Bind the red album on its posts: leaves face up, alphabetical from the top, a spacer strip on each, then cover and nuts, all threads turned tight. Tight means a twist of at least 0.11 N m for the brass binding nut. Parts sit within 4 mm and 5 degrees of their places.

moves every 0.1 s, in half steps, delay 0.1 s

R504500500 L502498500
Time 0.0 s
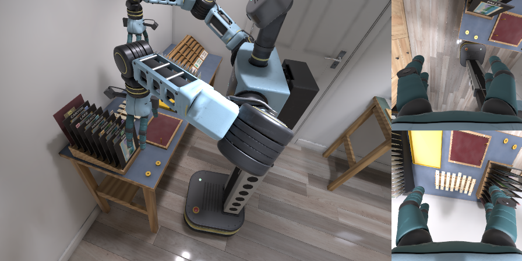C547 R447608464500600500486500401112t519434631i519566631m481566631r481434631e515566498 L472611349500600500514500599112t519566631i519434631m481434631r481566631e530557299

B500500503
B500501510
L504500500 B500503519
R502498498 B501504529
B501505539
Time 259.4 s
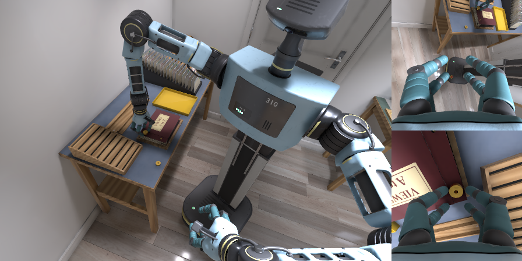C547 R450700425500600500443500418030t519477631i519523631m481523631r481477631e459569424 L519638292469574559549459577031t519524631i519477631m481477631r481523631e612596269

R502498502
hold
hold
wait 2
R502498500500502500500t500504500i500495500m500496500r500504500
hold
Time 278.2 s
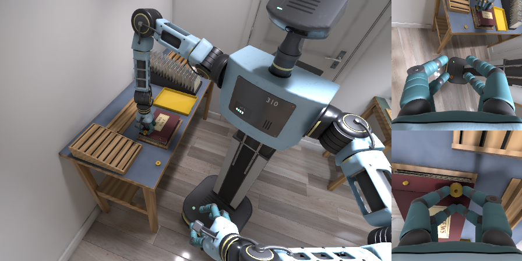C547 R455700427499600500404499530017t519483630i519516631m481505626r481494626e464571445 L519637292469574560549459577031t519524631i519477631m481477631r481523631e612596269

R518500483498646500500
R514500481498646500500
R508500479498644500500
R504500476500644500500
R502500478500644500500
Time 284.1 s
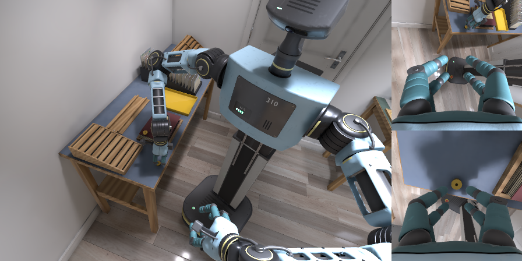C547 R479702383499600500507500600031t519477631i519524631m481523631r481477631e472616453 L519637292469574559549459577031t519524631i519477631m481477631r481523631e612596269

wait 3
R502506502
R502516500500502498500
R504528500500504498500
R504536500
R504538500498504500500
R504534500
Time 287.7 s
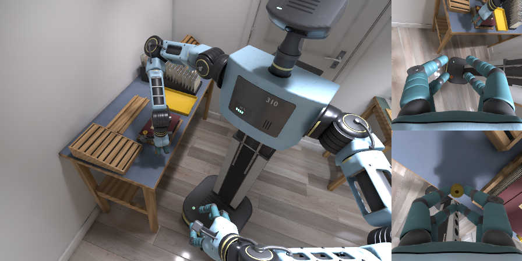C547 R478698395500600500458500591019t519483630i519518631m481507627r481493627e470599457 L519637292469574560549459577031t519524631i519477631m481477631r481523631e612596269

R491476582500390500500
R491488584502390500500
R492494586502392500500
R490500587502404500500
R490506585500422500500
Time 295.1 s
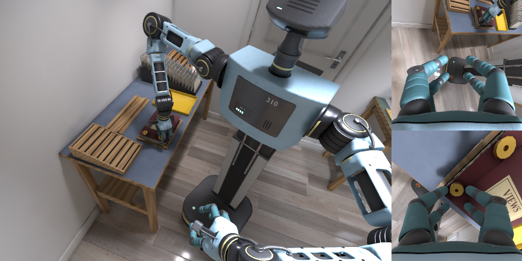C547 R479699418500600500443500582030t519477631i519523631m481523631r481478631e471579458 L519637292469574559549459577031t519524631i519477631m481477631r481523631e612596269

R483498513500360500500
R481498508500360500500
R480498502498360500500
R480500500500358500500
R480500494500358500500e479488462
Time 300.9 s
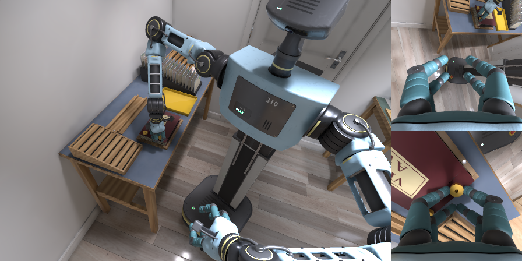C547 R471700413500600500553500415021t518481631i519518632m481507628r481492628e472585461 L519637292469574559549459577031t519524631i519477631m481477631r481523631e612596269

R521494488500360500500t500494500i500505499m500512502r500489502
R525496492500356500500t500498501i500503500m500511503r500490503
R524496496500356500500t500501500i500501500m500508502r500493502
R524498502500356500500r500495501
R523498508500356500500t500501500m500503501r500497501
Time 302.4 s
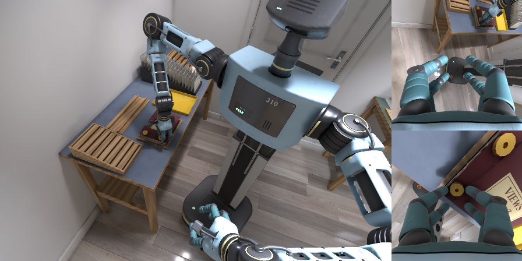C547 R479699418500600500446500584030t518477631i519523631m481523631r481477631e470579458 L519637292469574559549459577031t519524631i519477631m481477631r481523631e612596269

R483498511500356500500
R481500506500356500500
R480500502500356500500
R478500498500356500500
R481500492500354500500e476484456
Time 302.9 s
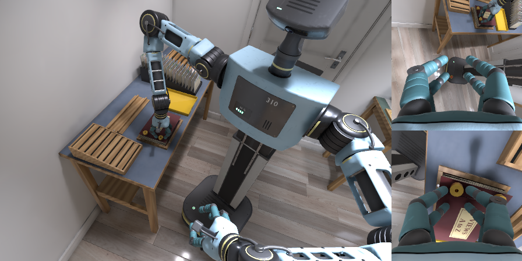C547 R475699420500600500400500493030t518477631i519523631m481523631r481477631e468575454 L519637292469574559549459577031t519524631i519477631m481477631r481523631e612596269

R483500488500354500500
R487502483500354500500
R492504481500364500500
R497504486500404500500
R501502492500450500500
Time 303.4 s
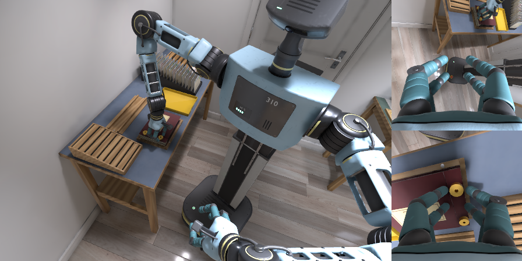C547 R470700417500600500466500406030t518477631i519523631m481523631r481477631e462573441 L519637292469574559549459577031t519524631i519477631m481477631r481523631e612596269

R502500498500482500500
hold
hold
R502498502
hold
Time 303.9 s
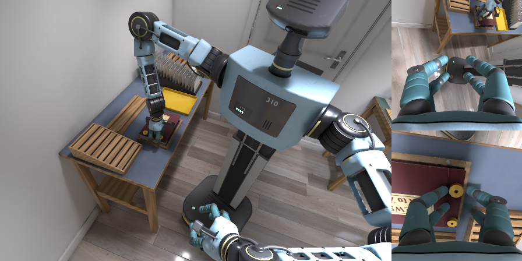C547 R470700417500600500480500402030t518477631i519523631m481523631r481477631e461572440 L519637292469574559549459577031t519524631i519477631m481477631r481523631e612596269

hold
Rt500505500i500495500m500495500r500505500
hold
R502500502500502500500t500506500m500495500r500505500
R502500502500506500500t500505500i500495500m500495500r500505500
R502498502500512500500t500502499i500498499m500498499r500502499
R504498504500524500500t500504498i500493498m500494498r500506498
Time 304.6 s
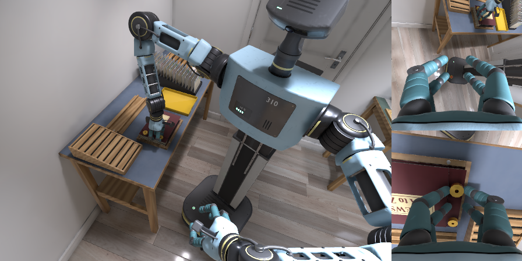C547 R470700417500600500478500402021t518482632i519519631m481518631r481482631e462572440 L519637292469574559549459577031t519524631i519477631m481477631r481523631e612596269

R505500508500560500500t500507497i500489496m500490496r500509496
R509500515500600500500t500509497i500487496m500489496r500511496
R515498517500628502500t500509497m500491497
R519498516500640502500t500510497i500488496
R523500512500642500500
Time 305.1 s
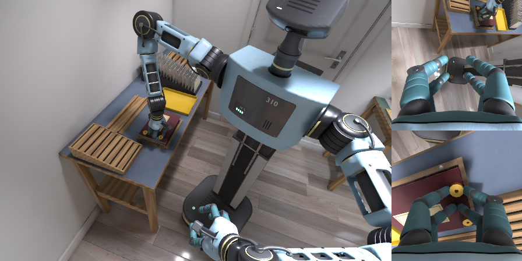C547 R471700419500600500433500425018t518483631i519517631m481507627r481493627e465574448 L519637292469574560549459577031t519524631i519477631m481477631r481523631e612596269

R523500508498642500500t500509497
R524498502500644500500
R524498498500644500500
R523498494500644500500
R523500490500644500500
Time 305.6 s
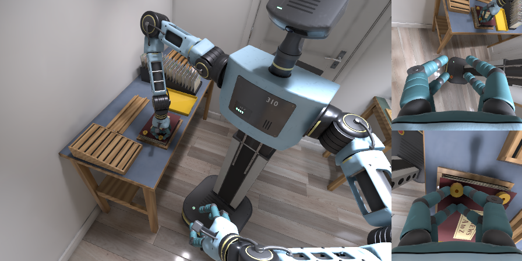C547 R476700420500600500402500522018t518483631i519517631m481507627r481493627e469577456 L519637292469574560549459577031t519524631i519477631m481477631r481523631e612596269

R519500486500644500500
R516500481500644500500
R510498481500644500500
R506498478500644500500
R502498478500644500500
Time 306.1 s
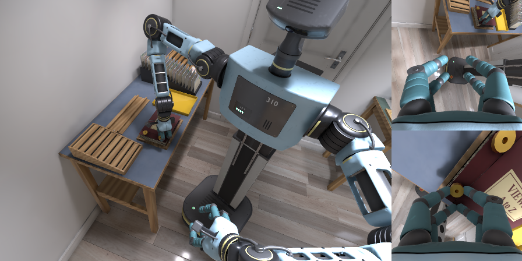C547 R479700417500600500472500596018t518483631i519517631m481507627r481493627e471581459 L519637292469574560549459577031t519524631i519477631m481477631r481523631e612596269

R498500480500644500500
R492500481500644500500
R489500483500644500500
R485498487500644500500
R483498490500644500500
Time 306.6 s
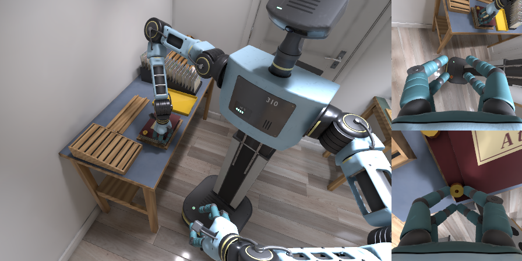C547 R478700412500600500571500571018t518483631i519517631m481507627r481493627e471585460 L519637292469574559549459577031t519524631i519477631m481477631r481523631e612596269

R480500496500644500500
R480500500500644502500
R480498504500644502500
R481498508500644500500
R483498513500644500500
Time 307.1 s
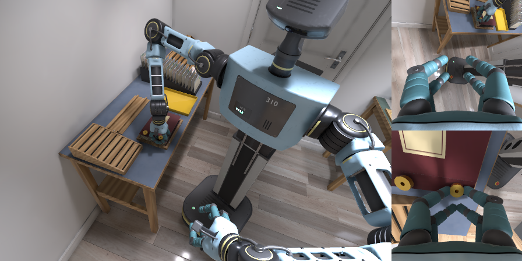C547 R473700411500600500596500472018t518483631i519518631m481507627r481493627e471586460 L519637292469574559549459577031t519524631i519477631m481477631r481523631e612596269

R487498515500636500500
R493498511500596500500
R497498506500550500500
hold
hold
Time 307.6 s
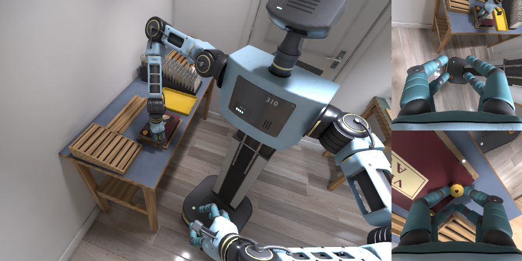C547 R471700414500600500544500410018t518483631i519517631m481507627r481493627e472585461 L519637292469574559549459577031t519524631i519477631m481477631r481523631e612596269

Ri499487495
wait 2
R504498500500494500500t500504499i500493498m500499500r500501500
R504498498500482500500t500501500i500501500m500501500r500501500
R509496493500444500500t500498500i500502500m500502500r500498500
R513496487500402500500t500496500i500504500m500504500r500496500
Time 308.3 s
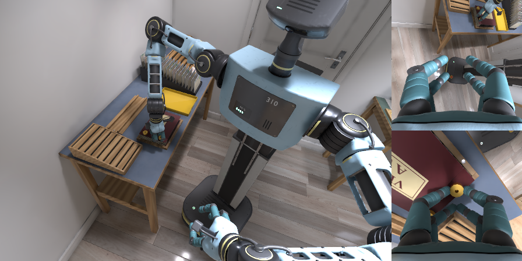C547 R471700414500600500546500411019t518483631i519518631m481507628r481493628e472585461 L519637292469574559549459577031t519524631i519477631m481477631r481523631e612596269

R519494486500372502500t500494500i500505500m500510502r500490502
R521494488500360502500t500494500i500505500m500511503r500489503
R525496494500356500500t500497500i500502500m500511503r500489503
R524498498500356500500t501500500m500508502r500492502
R524500504500356500500t500501500
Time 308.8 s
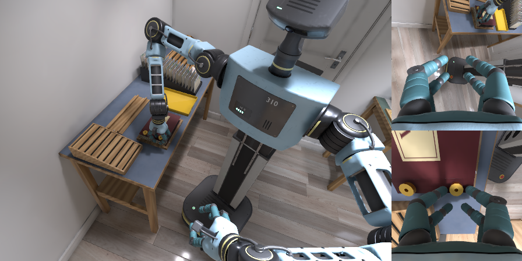C547 R474699411500600500597500478032t518476631i519524631m481518630r481483630e471585460 L519637292469574559549459577031t519524631i519477631m481477631r481523631e612596269

R524498506500356500500
R523498512500356500500m500502500r500498500
R521498516500356500500
R514500519500356500500
R510500521500356500500
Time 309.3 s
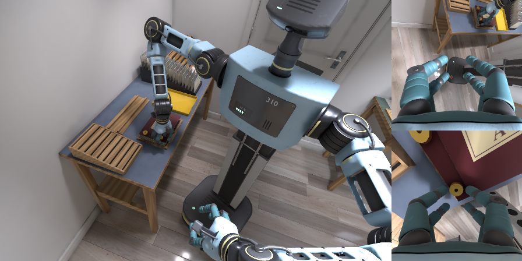C547 R479699413500600500566500575031t518477631i519523631m481523631r481478631e471584460 L519637292469574559549459577031t519524631i519477631m481477631r481523631e612596269

R506500523500356500500
R502498522500356500500
R498498524500356500500
R492498521500356500500
R488500519500356500500
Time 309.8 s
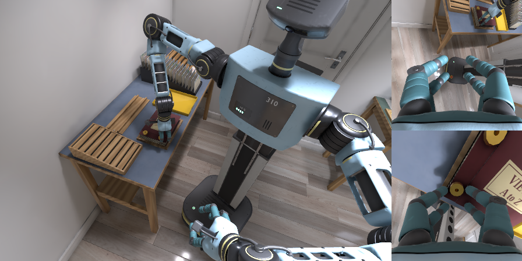C547 R479699417500600500466500594031t518477631i519523631m481523631r481477631e470580458 L519637292469574559549459577031t519524631i519477631m481477631r481523631e612596269

R485500515500356500500
R483500513500356500500
R479498508500356500500
R480498502500356500500e483482468
R480498496500356500500e479482462
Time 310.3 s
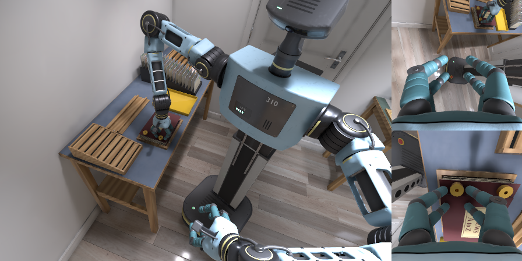C547 R476699420500600500401500515031t518477631i519523631m481523631r481477631e469576455 L519637292469574559549459577031t519524631i519477631m481477631r481523631e612596269

R483500492500356500500e476486454
R483502488500356500500e474488448
R485504485500356500500e471488437
R492504481500364500500e472490431
R497502486498404500500
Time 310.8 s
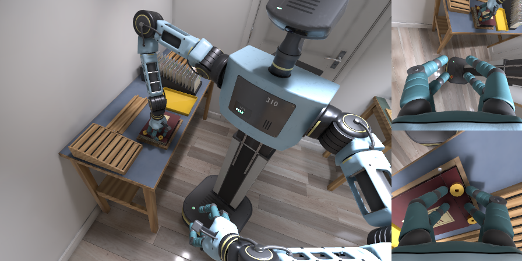C547 R471699419500600500440500420031t518477631i519523631m481523631r481477631e464573445 L519637292469574559549459577031t519524631i519477631m481477631r481523631e612596269

R501502492498450500500
R502500498500482500500
R500500502500496500500
R500500502
hold
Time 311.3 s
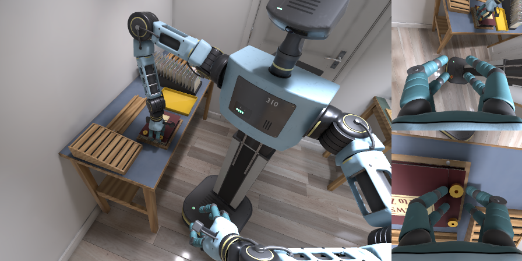C547 R471700417500600500478500402030t518477631i519523631m481523631r481477631e461572438 L519637292469574559549459577031t519524631i519477631m481477631r481523631e612596269

Rt501500500
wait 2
Rt500505500i500495500m500496500r500504500
hold
R502500500500502500500i500495500m500496500
R502500500500504500500t500505500i500495500m500496500r500504500
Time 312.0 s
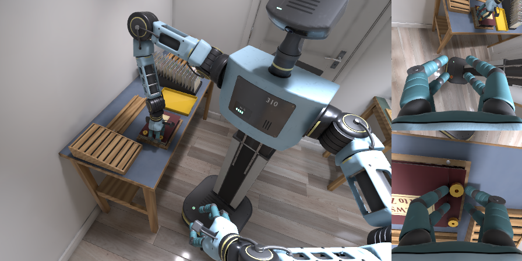C547 R470700417500600500478500402025t519479631i519521631m481521631r481479631e461572438 L519637292469574559549459577031t519524631i519477631m481477631r481523631e612596269

R502500502500510500500i500496500m500496500r500504500
R504500504500524502500t500501500i500499500m500498500r500502500
R505500510500562502500t500504499i500494498m500496499r500503499
R511500515498600502500t500507497i500489496m500492497r500507497
R515500517498628500500t500509497i500486495m500489496r500511496
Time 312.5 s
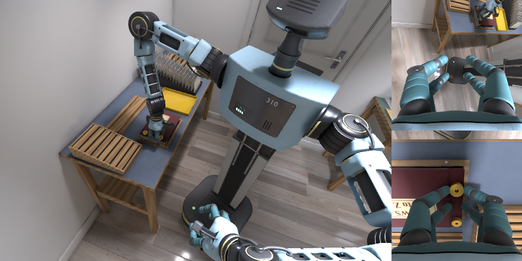C547 R470700417500600500463500407020t519482631i519518631m481517631r481483631e462572441 L519638292469574560549459577031t519524631i519477631m481477631r481523631e612596269

R521500514498638500500t500508497
R523500510500642500500t500509497i500485495m500493498r500507498
R526500506500642500500m500497499
R526500500500644500500
R524500496500644500500i500486495
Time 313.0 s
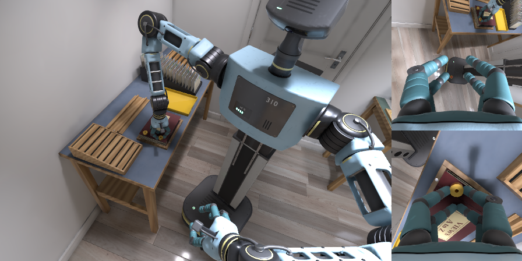C547 R474700420500600500402500480018t519483631i519517631m481507627r481493627e468576453 L519637292469574559549459577031t519524631i519477631m481477631r481523631e612596269

R523500492500644500500
R521500488500642500500
R518500483500642500500
R516500481500644500500
R510500479500644500500
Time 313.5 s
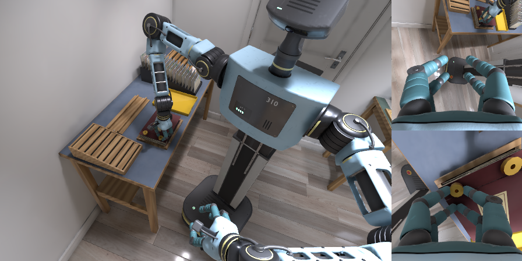C547 R478700419500600500435500576018t518483631i519517631m481507627r481493627e470580458 L519637292469574559549459577031t519524631i519477631m481477631r481523631e612596269

R506500476500644500500
R502500478500644500500
R496500478498644500500
R492500479498642500500
R487500483498642500500
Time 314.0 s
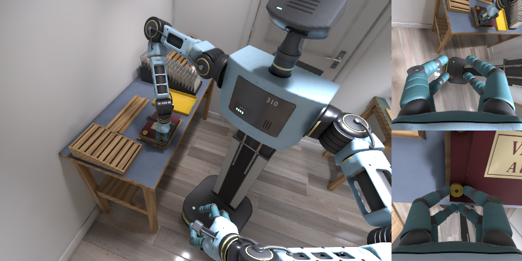C547 R479700414500600500545500589018t518483631i519517631m481507627r481493627e471585460 L519637292469574559549459577031t519524631i519477631m481477631r481523631e612596269

R485500487500644500500
R481500490500644500500
R480500494500644500500
R480500500500644502500
R480500504500644502500
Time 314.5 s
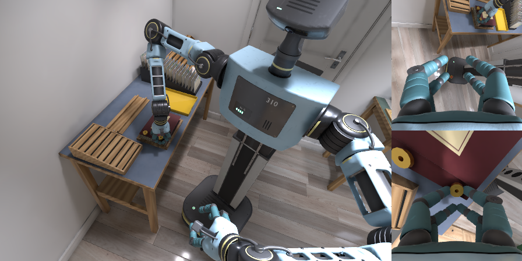C547 R476700411500600500599500514018t518483631i519517631m481507627r481493627e471586460 L519637292469574559549459577031t519524631i519477631m481477631r481523631e612596269

R481500508500642500500
R483500515500642500500
R486500517500636500500
R493498513500596500500
R497498508500552500500
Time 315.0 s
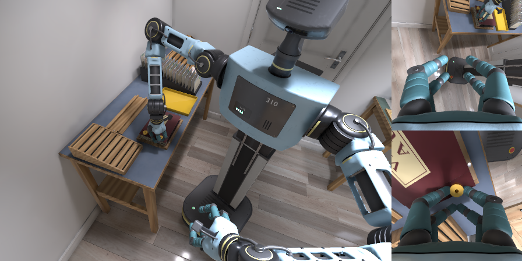C547 R471700413500600500561500421018t519483631i519517631m481507627r481493627e472585461 L519637292469574559549459577031t519524631i519477631m481477631r481523631e612596269

hold
R502500500500504502500
hold
Ri499486494
Ri499485494
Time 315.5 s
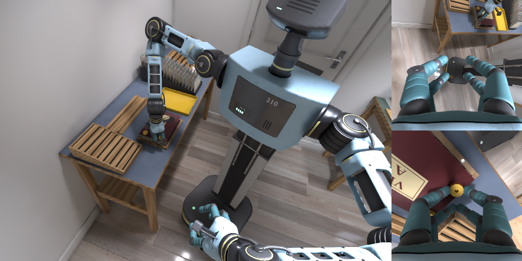C547 R471700414500600500542500409018t519483631i519517631m481507627r481493627e472585461 L519637292469574559549459577031t519524631i519477631m481477631r481523631e612596269

Ri499485494
Ri499486495
Ri499486495
R502500500500498500500t500504499i499493498m500499500r500501500
R504500500500492500500t499500500i500500499m500499500r500499500
R506498497500464500500t500498500i500502500m500502500r500498500
R511496491500422500500t500496500i500504500m500504500r500496500
R517496487500384500500t501494500i500505500m500510501r500491501
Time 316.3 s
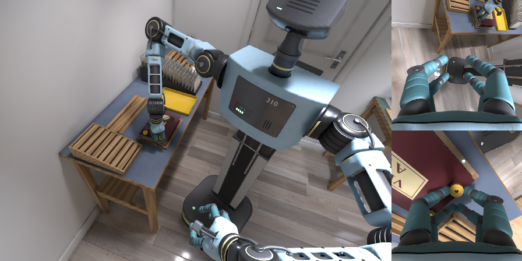C547 R471700413500600500548500412020t518482631i519519631m481507628r481492628e472585461 L519637292469574559549459577031t519524631i519477631m481477631r481523631e612596269

R521494488500366500500t500494500i500505500m500512502r500489502
R523494490500358500500t500498500i500503500m500511503r500489503
R524496496500358500500i500501500m500508502
R524498500500356500500r500495502
R524500506500356500500m500503501r500497501
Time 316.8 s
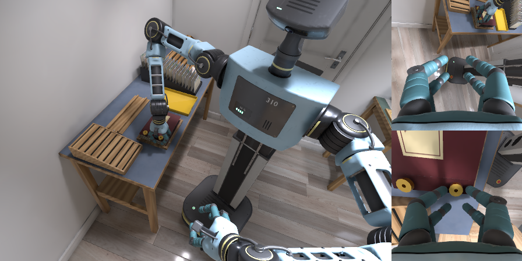C547 R475699411500600500599500488031t518476631i519523631m481520630r481480630e471585460 L519637292469574559549459577031t519524631i519477631m481477631r481523631e612596269

R523500510500356500500
R521500514500358500500
R519498518500358500500
R514498519500356500500
R508498521500356500500
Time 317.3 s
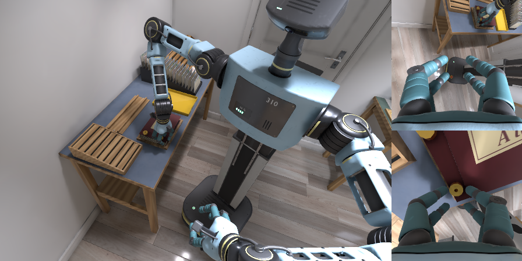C547 R479699413500600500559500581030t518477631i519523631m481523631r481478631e471584459 L519637292469574559549459577031t519524631i519477631m481477631r481523631e612596269

R504500522500356500500
R500500524500358500500
R494500524500358500500
R490498521500356500500
R486498517500356500500
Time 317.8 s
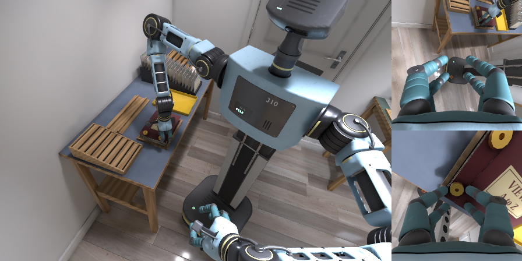C547 R479699418500600500458500591030t518477631i519523631m481523631r481478631e470580458 L519637292469574559549459577031t519524631i519477631m481477631r481523631e612596269

R485498515500356500500
R481500510500356500500
R480500504500356500500e481482466
R480500500500356500500
R480500494500358500500
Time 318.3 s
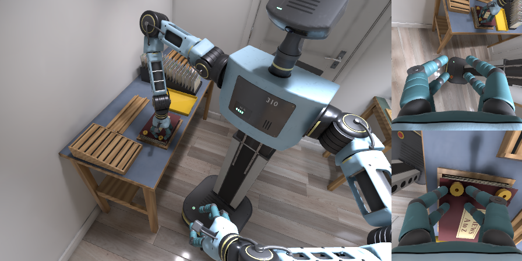C547 R475699421500600500400500506030t518477631i519523631m481523631r481478631e468576454 L519637292469574559549459577031t519524631i519477631m481477631r481523631e612596269

R481500490500358500500
R485502487500356500500e471484437
R489502483500356500500
R493504483500382500500
R499502488498428500500
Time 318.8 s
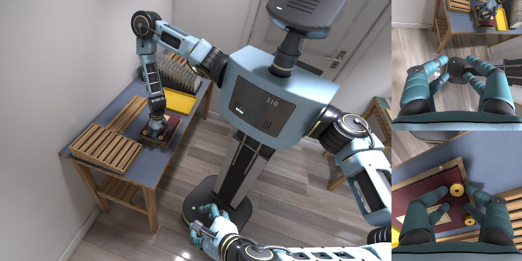C547 R471700418500600500447500415030t518477631i519523631m481523631r481478631e462573442 L519637292469574559549459577031t519524631i519477631m481477631r481523631e612596269

hold
hold
hold
hold
hold
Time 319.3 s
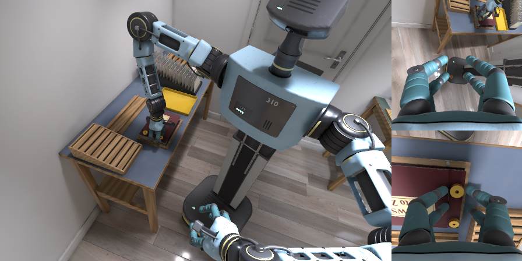C547 R471700417500600500476500403030t518477631i519523631m481523631r481476631e461572437 L519637292469574559549459577031t519524631i519477631m481477631r481523631e612596269

R498502502t500505500i500495500m500495500r500505500
R498502502500502500500
Ri500495500m500495500
Rt500505500i500495500m500495500r500505500
R500502502500504500500i500499500r500505500
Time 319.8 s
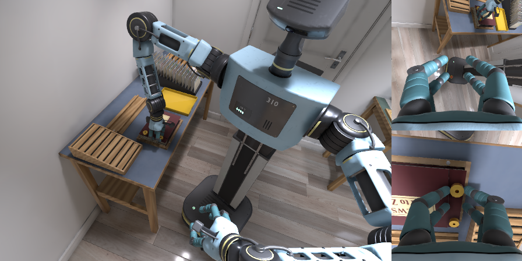C547 R471700417500600500476500403022t518481631i519519631m481518631r481478631e460572436 L519637292469574559549459577031t519524631i519477631m481477631r481523631e612596269

R500502502498510500500t500499500r500505500
R502502504498520500500t500499500r500505500
R501502506498536502500t500511495i500482493m500484493r500515494
R507502511500570502500t500522490i500468484m500471484r500528486
R511502515500606500500t500526487i500464479m500467479r500532480
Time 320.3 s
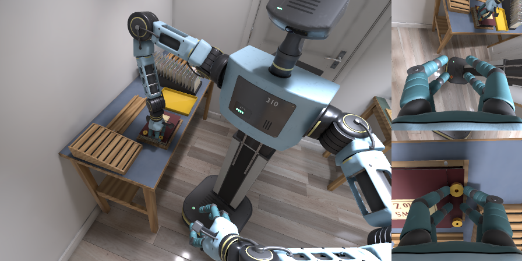C547 R470700418500600500463500407018t518483630i519517631m481509629r481488629e461572438 L519638292469574560549459577031t519524631i519477631m481477631r481523631e612596269

R517500518500632500500t500519492i500472486m500484491r500516491
R521500514498640500500t500518493i500473487m500487492r500514492
R523500510500642500500t500517493m500487493r500514493
R524500506500642500500i500474487
R526500500500642500500
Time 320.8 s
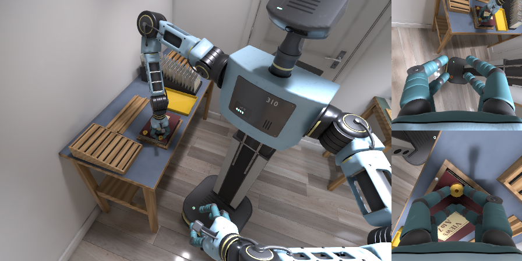C547 R474700420500600500403500477017t518484630i519517631m481503626r481493627e466576451 L519637292469574560549459577031t519524631i519477631m481477631r481523631e612596269

R524500496500642500500i500475488m500488493r500513493
R523500492500642500500t500516493
R521500488500642500500t500516494i500476489r500512494
R518500483500642500500m500489494
R514500481500644500500
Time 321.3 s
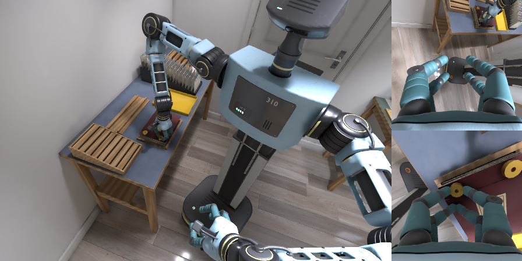C547 R479700418500600500440500580017t518484630i519517631m481504626r481493627e470580458 L519637292469574560549459577031t519524631i519477631m481477631r481523631e612596269

R510500481500644500500
R506500478500642500500
R502500480500642500500t501515494i500478490m500490494r500511494
R496500480498642500500m500490495
R492500481498642500500r500510495
